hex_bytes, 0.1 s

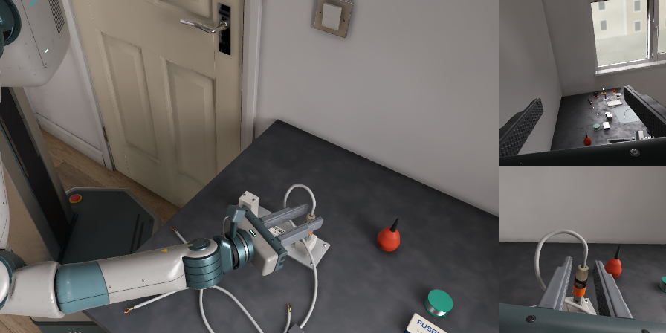R 146 679 549, 81 18 56, 57 -1 -82, 34. L -85 235 838, 79 7 -61, -62 0 -79, 128. Camera 1575, 2 70 71, 100 -3 0

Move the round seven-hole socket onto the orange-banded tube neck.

8048057B58008008009C78007FF800800800800000
